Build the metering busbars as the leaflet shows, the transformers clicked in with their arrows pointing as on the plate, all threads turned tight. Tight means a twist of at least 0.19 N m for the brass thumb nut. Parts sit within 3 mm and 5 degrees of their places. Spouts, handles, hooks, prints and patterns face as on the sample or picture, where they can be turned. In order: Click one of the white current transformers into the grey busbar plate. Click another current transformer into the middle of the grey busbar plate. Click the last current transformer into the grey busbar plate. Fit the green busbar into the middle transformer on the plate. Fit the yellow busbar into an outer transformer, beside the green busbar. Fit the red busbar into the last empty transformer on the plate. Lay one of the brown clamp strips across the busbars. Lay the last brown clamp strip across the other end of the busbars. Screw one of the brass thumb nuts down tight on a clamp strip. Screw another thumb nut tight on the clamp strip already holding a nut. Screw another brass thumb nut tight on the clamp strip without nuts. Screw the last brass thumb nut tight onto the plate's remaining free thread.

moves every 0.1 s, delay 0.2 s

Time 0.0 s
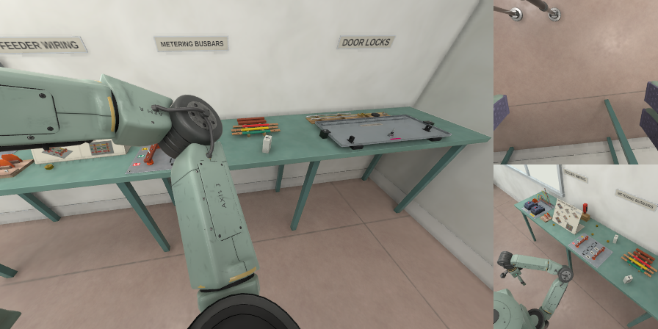C539 R422556258500600500400500497120e474532322 E498539

hold
E509504
E530513
E551521
E557524
E543518
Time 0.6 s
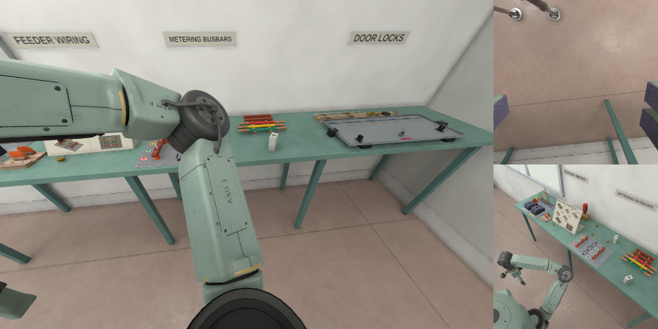C540 R423556264500600500400500503120e480532324 E502541

hold
hold
hold
hold
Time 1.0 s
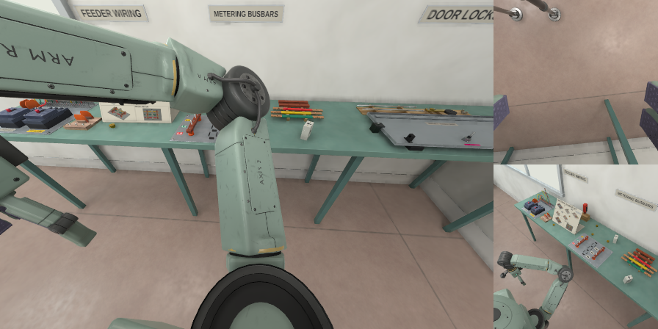C545 R431554278500600500402500521120e497530327 E512545

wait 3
B504499501
B512497502
B521495503
B530494505
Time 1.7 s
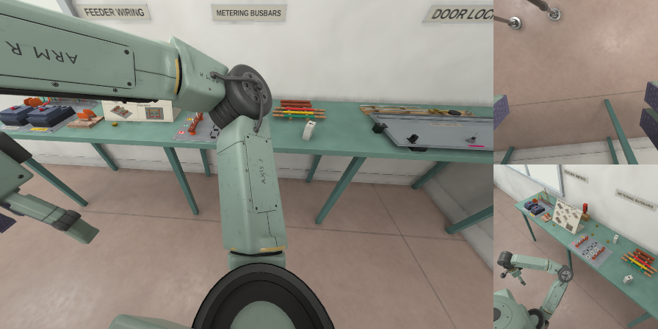C545 R431554278500600500402500521120e498530327 E512545

B539492506
B546490507
B552489508
B557488509
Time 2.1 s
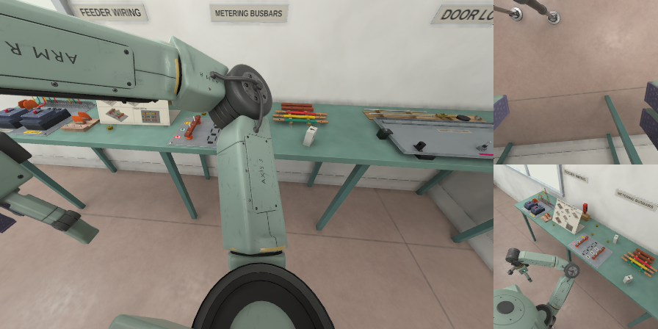C545 R431554278500600500402500521120e497530325 E512545

B561487510
B565486511
B567486511
B570485511
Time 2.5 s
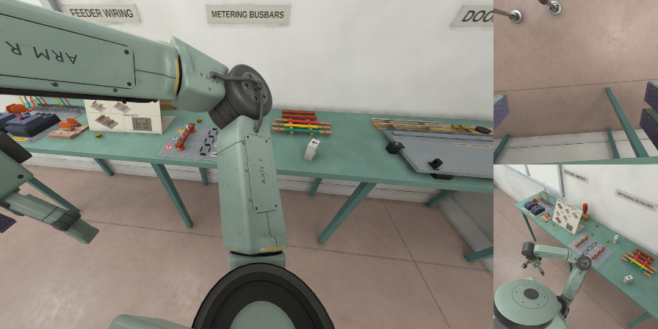C545 R431554278500600500402500521120e496530324 E512545

B569485511
B567486511
B563487510
B559487509
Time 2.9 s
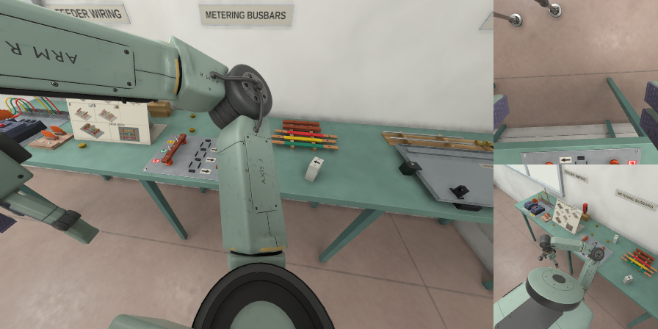C545 R431554278500600500402500521120e497530327 E512545

B555488509
B547490508
B540492507
B533493505
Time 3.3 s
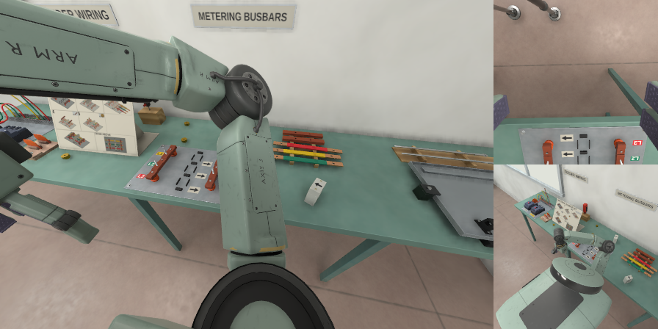C545 R431554278500600500402500521120e497530326 E512545

B525494504
B516496502
hold
hold
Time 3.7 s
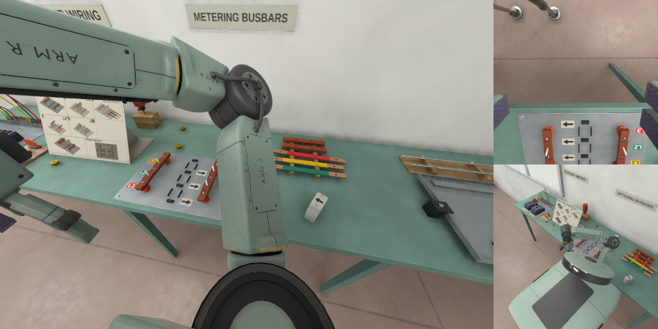C545 R431554278500600500402500521120e497530327 E512545

hold
hold
hold
hold
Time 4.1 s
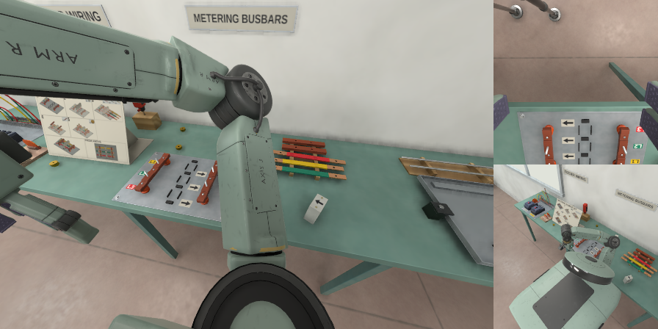C545 R431554278500600500402500521120e497530327 E512545

hold
R506501505500501500460
R513503512500502500460
R525505522500503500460
R535507531500505500460e548513506
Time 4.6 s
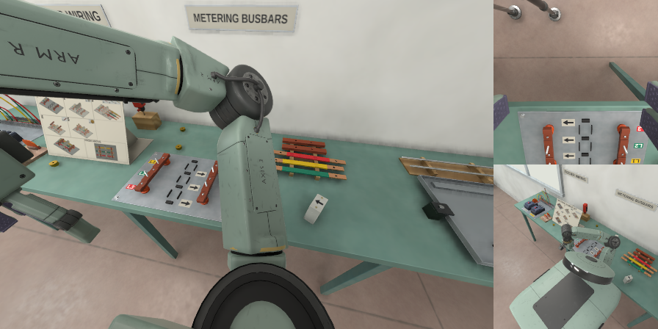C545 R432554279500600500402500522120e499531327 E512545

R544509539500506500460e567508497
R548510542500506500460e576505487
R550510544500507499461e577505479
R550509543500507499500e570504472
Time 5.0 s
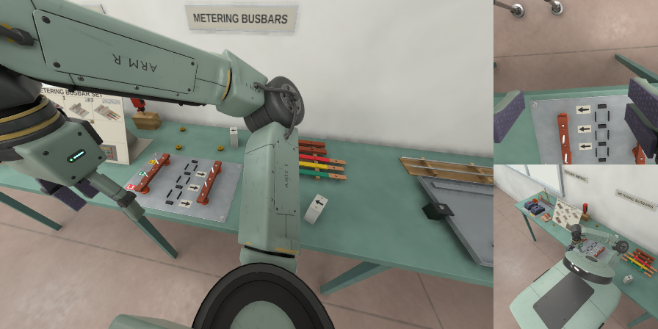C545 R448558294499600500404499529088e527536327 E512545

R551510539500507499500e566502465
R554510535501507499500e562500458
R559511529501507499500e560502451
R561511521501507500500e554504446
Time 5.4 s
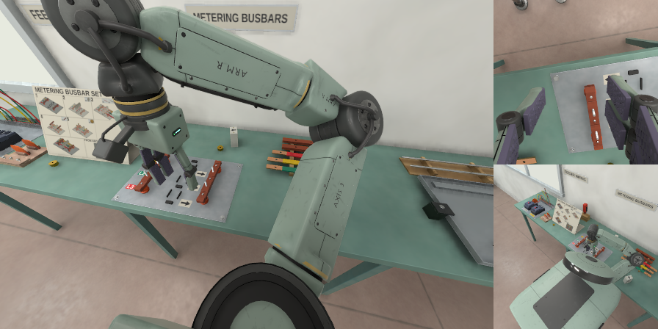C545 R471562311500600499408500539053e557538312 E512545

R562510513500507499500e548503441
R564510508500507499500e542501435
R566511503500507499500e536500429
R565510498500507499500e528500427
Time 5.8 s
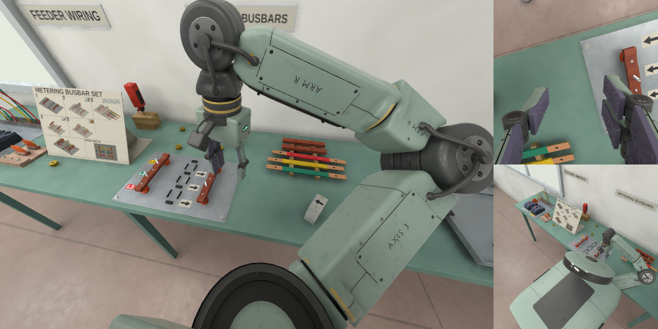C545 R497567320499600500413500549054e578540287 E512545

R566510495500507499500e521505431
R565511494500507499500e514505434
R563516494500507499500e506500435
R558523494501506499500e503507446
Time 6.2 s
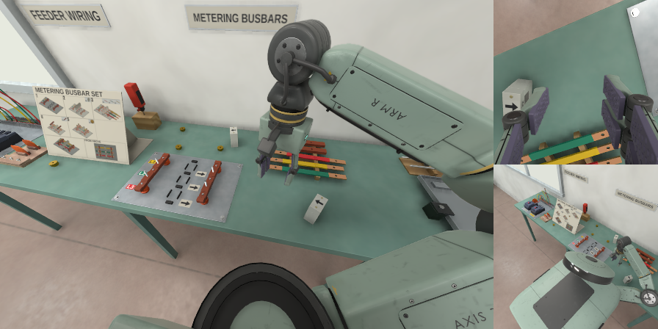C545 R522571319499600500417500556054e587542264 E512545

R544531496501505499500e502510459
R529536498e499506472
R514530499500501499500e500505485
R505520500e501505495
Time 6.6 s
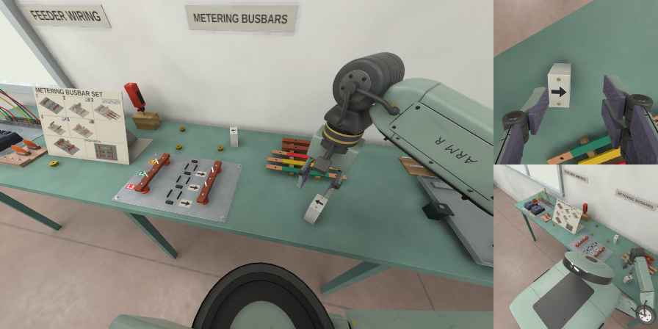C545 R548583316499600500423499564054e589545238 E512545

R501509501
hold
R499500500
hold
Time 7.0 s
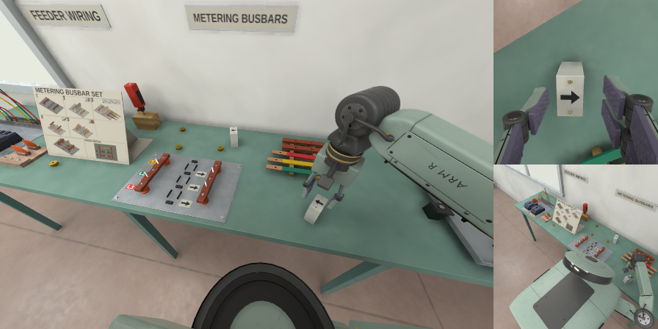C545 R550590316500600500423500564054e589547236 E512545

hold
hold
R504503502500501500500
R508507504
R509515505
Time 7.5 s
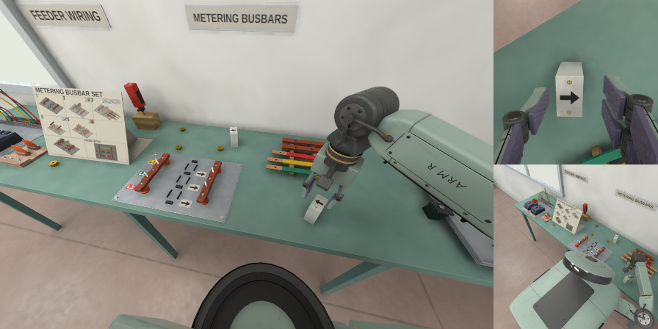C545 R550591316500600500423500564054e589547236 E512545

R508522504
R505523502500501500500
R503519501
R501513500500500500500
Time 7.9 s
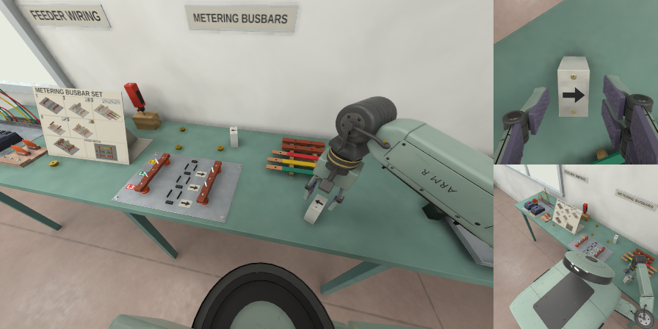C545 R554597318500600500424500565054e590550236 E512545

R500508500
R500504500
R500501500
hold
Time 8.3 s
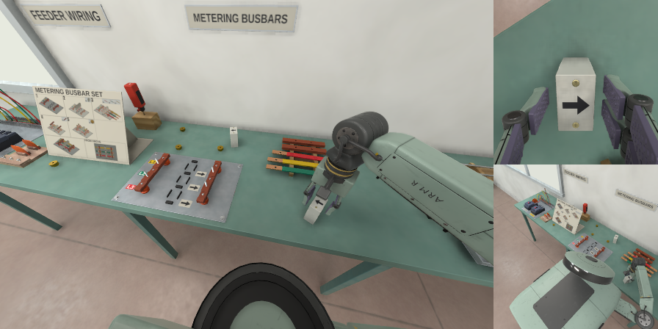C545 R554603318500600500424500565054e591553236 E512545

R500500500500500500466
R500500500
hold
hold
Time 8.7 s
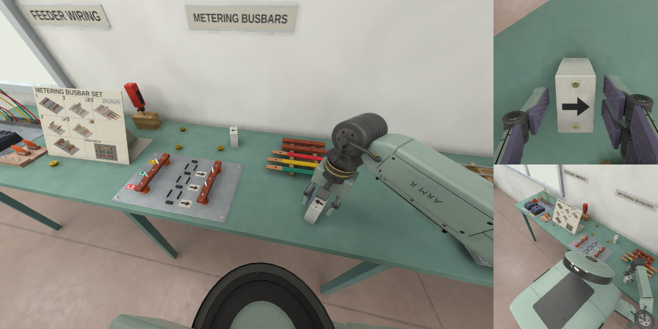C545 R554603318500600500424500565051e591554236 E512545

hold
hold
hold
hold
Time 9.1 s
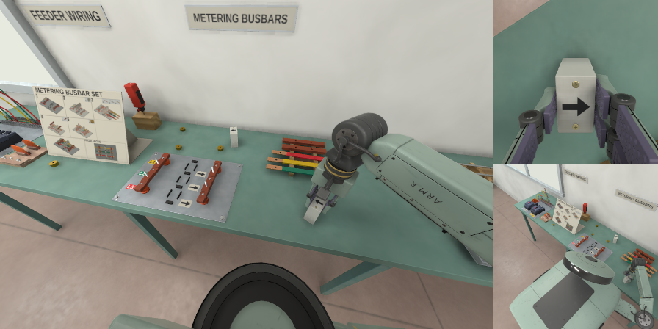C545 R554603318500600500424500565033e591554236 E512545

hold
hold
hold
hold
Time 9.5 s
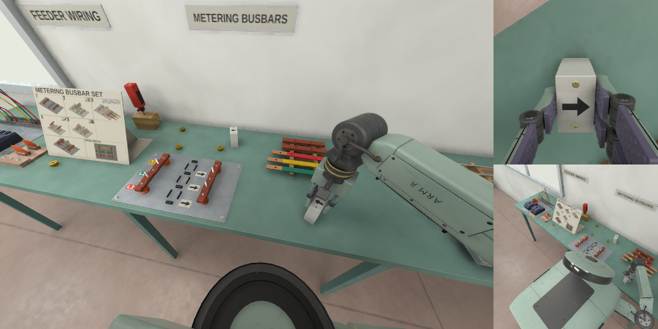C545 R554603318500600500424500565033e591554236 E512545

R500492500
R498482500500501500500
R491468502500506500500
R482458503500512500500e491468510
